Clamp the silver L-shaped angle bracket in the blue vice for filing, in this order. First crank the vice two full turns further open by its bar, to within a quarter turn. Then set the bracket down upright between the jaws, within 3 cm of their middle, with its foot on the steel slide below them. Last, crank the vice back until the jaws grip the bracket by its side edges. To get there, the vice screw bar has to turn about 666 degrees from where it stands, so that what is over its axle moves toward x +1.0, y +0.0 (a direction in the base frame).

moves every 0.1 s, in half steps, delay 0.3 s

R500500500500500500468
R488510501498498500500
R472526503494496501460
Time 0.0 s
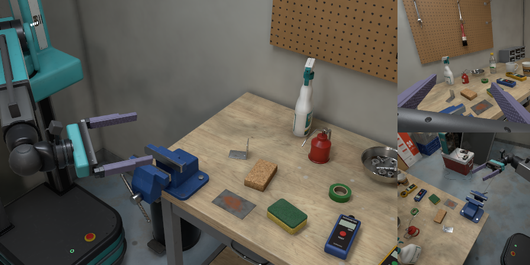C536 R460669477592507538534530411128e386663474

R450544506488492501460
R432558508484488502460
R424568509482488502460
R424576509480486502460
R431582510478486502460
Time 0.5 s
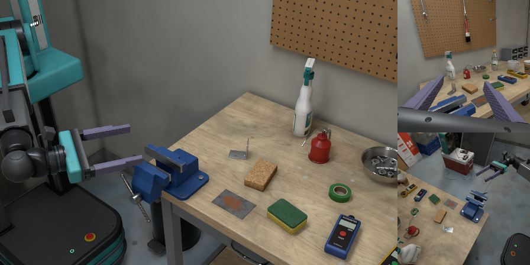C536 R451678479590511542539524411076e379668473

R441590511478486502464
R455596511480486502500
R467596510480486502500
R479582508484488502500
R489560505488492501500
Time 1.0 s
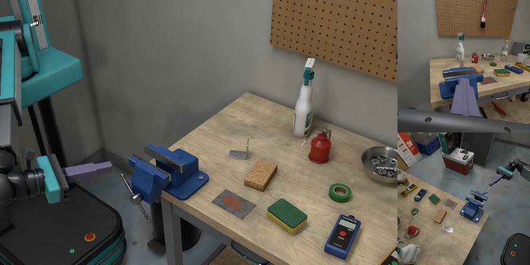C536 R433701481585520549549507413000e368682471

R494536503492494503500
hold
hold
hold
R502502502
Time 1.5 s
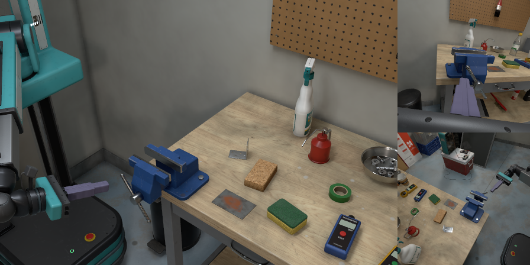C536 R430715483581526553555500416000e368691469

R511512509
R522522516
R533526522
R539524526
R539514524
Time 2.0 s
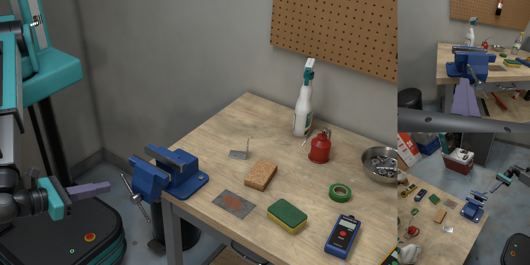C536 R432717484581526553555500417000e370693471

R536498518
R529484505
R521474492
R526466477
R536462466
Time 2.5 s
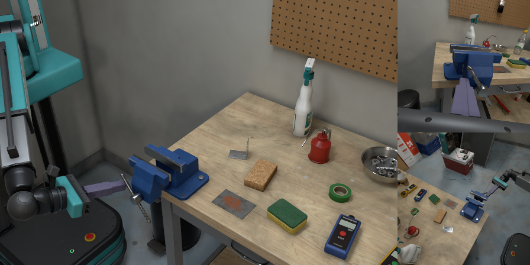C536 R442719489581526553555500417000e378694475

R546468459
R547486456
R553508452
R555526449
R545550457
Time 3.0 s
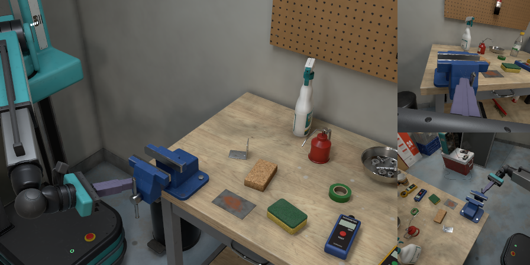C536 R451713482580527554556501417000e386689467

R533568468
R516578482
R498580498
R476578515
R461572529
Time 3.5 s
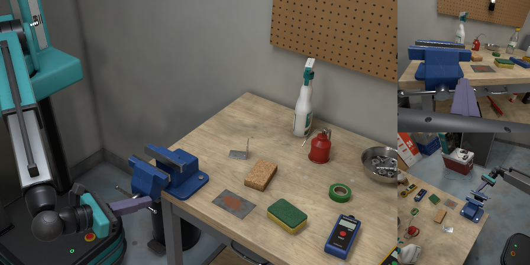C536 R460724473580525554556500417000e395700458

R450550540
R445524545
R443500547
R439482551
R449456546500498500500
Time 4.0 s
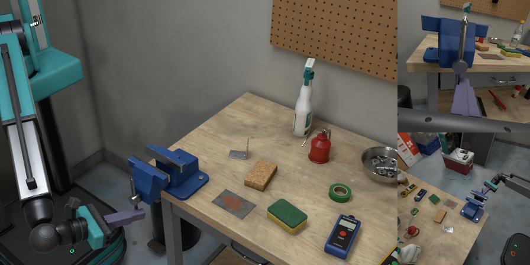C536 R451737480581525552554500416000e386711465

R460436537
R476426521
R493424507
R513424490
R530430477
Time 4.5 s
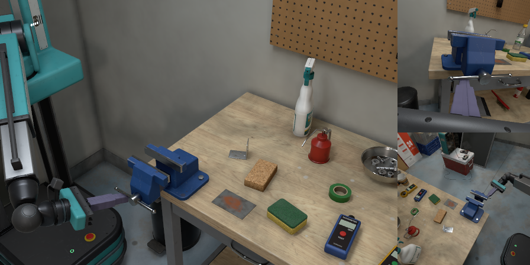C536 R441726488581527552554500416000e376700475

R544450463
R551474454
R553498452
R555514449
R551542452
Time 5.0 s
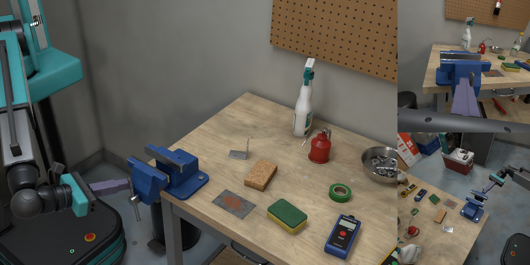C536 R449713482580527554556501417000e384689467

R542564459
R523576473
R505578491
R485578510
R470578522
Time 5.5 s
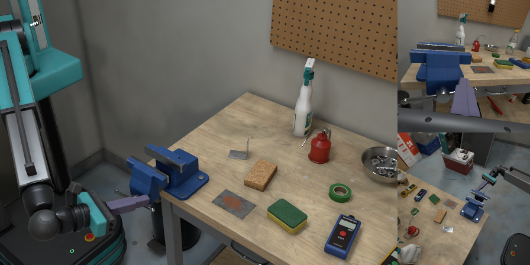C536 R459723472580525554556500417000e394699457

R455564533
R446542542
R441516549
R439498551
R441474551
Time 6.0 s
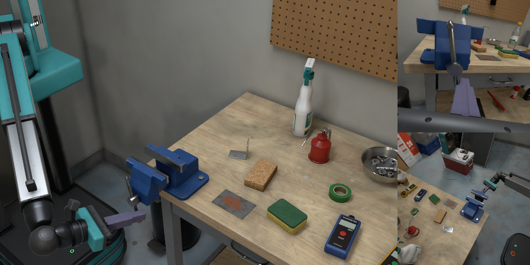C536 R452737477582524552554500416000e386711463

R449450544
R464444534
R480450518
R491464509
R496474504
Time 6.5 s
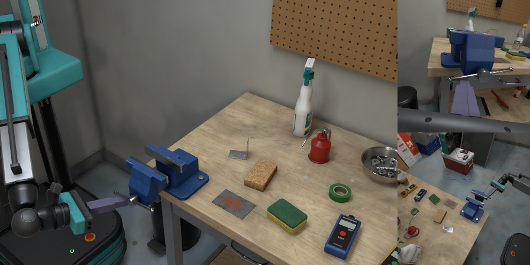C536 R440729487581526552554500416000e376703473

R498486502
hold
hold
R481494488
R463482478
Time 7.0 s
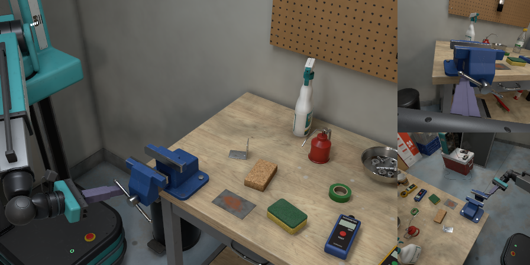C536 R439723488581526553555500416000e375698474

R465454480494494505500
R479428488489488507500
R490408497487486510500
R500400504485484510500
R524406515483482512500
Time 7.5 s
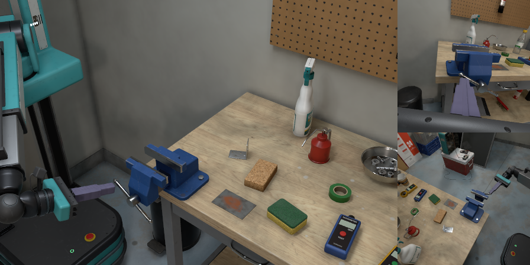C536 R433714484578530555558498419000e372687469

R549424527481480512515
R571454538483482512500
R586482547485484510531
R592498550485484510500
R594504550485484510540
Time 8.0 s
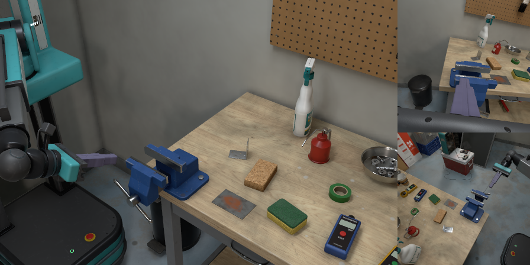C536 R441692490564548560571494430000e387659470

R594506550485486510534
R594508550485486510527
R594508550487486510500
R594510548487486508516
R592514548485486508500
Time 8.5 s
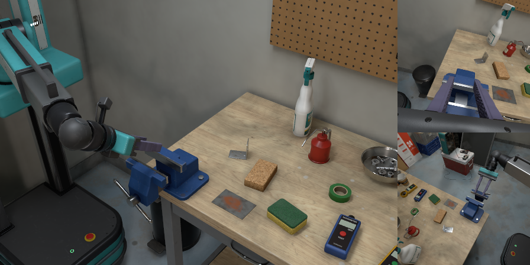C536 R466693503549562561581492442061e418651481

R592516548485486510500
R592520548485486510500
R592524548485484510500
R592526546485484510500
R592526546487486510500
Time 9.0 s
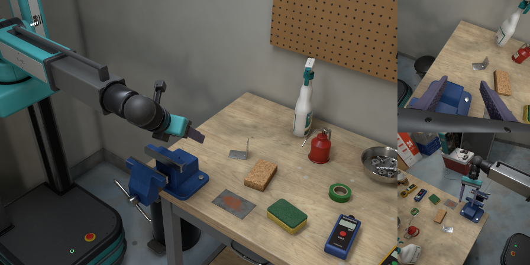C536 R492697516535574558589493455077e449647493

R592526546487486510500
R590526546485486510500
R588526544485486508500
R581524541487488508500
R564518531491490505500
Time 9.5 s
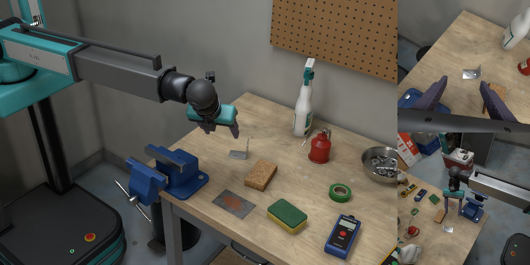C536 R516704529519584551595497469077e482647507

R545512521493494505500
R521506512
hold
R500500500500500498500
hold
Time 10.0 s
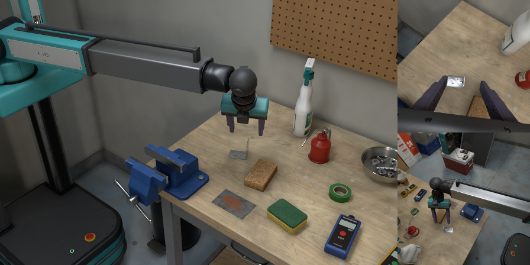C536 R531709536510589545597501477077e502648516

R500502500500500500486
R501516506
R503534510500500500470
R504546514
R504550514500498500460
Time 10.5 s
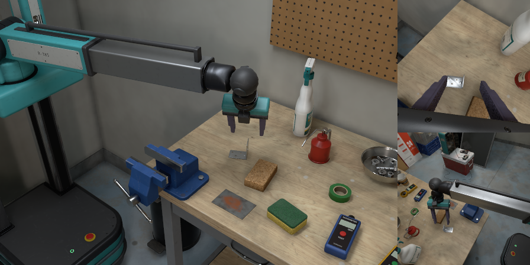C536 R531710537510589545597500477077e502649517

R501546512500500500460
R503536508500500500460
R500530504500500500464
R500528502
R500516502
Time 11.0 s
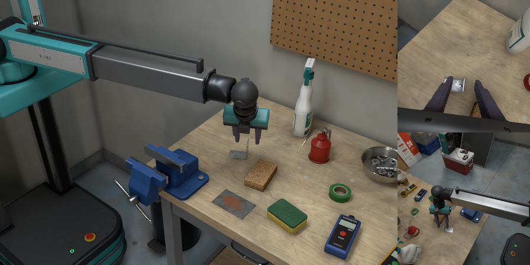C536 R532722540510589545597500478033e503660520

hold
hold
R500500500500500500484
hold
hold
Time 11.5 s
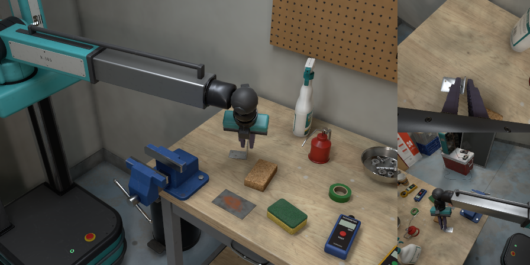C536 R532726540510589545597500478016e503663520

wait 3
R500480500
R498456498
R491432493500504500500
R485420488500508500500
R480410486500512500500
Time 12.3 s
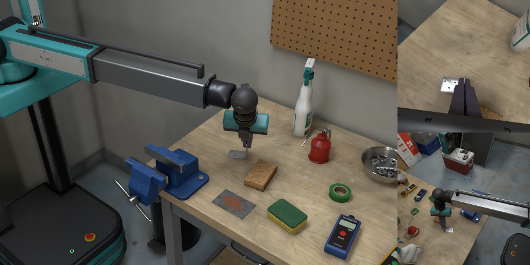C536 R532723540510589545597500478002e503659520

R476406483500512500500
R467408478502512500500
R458416469502514500500
R443436458500516500500
R430454452500514500500
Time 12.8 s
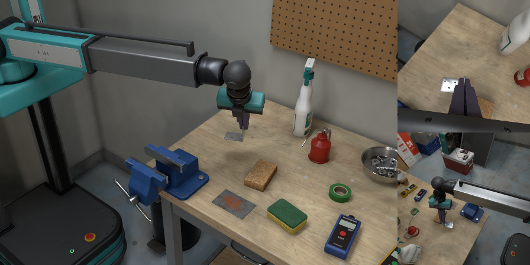C536 R527700537514589544595500469002e494639517

R423474446500514500500
R421490443500512502500
R419498441500512502500
R417500441500512500500
R417502441500512500500
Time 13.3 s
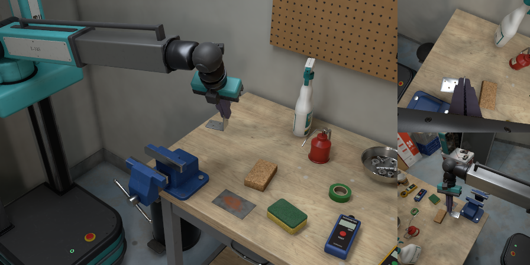C536 R510687524521589542590499456002e473629508

R419502441500512502500
R419506441500512502500
R419508443500512500500
R421510447500512500500
R428510450498510502500
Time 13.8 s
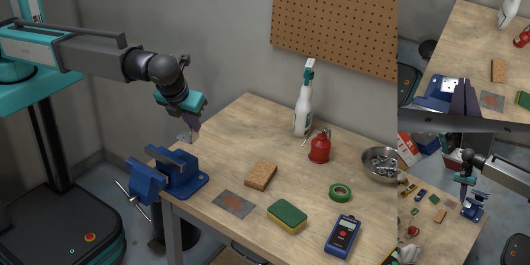C536 R488688508525588540584500446002e450630496

R445508460498508502500
R463506472
R480502486500502500500
hold
hold
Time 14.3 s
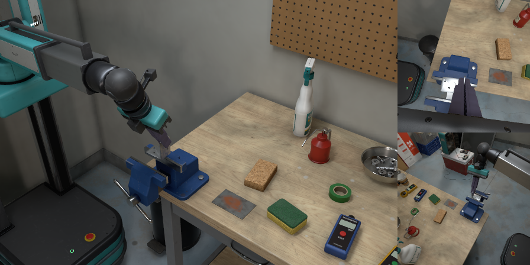C536 R470690496529589537579500439002e433632488

hold
hold
R500516500
R502534498
R502546498
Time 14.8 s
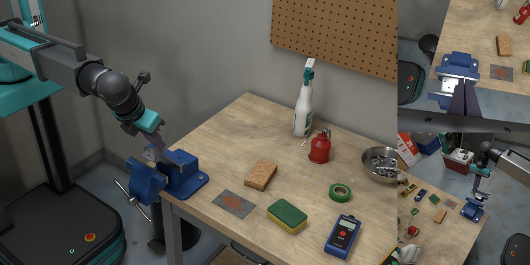C536 R468690495529589536579500438002e432632488

R500548498
R498548498
R498548498
R498538496
R498530498
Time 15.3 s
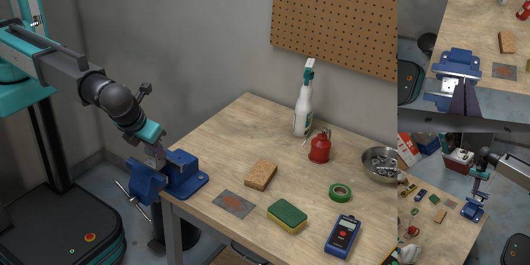C536 R468702494529588537579500438002e432642488

R498522498
R500516500500500500523
R500510500
hold
hold
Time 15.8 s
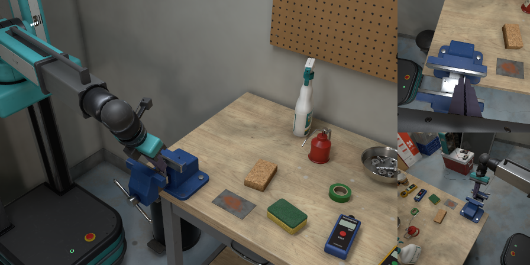C536 R468709494529589536579500438002e431649487

hold
hold
hold
hold
R498478496
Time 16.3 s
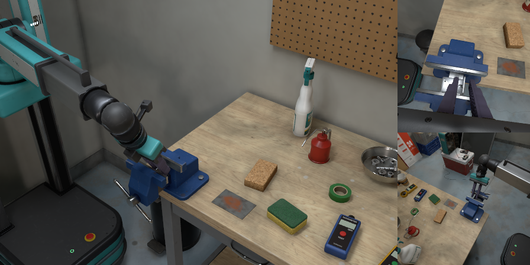C536 R468710494529588537579500438025e432649487

R493456491502502498500
R484446482509506489500
R475450475518510480485
R459466462524512477500
R448482454525512475475
R442490448523512473500
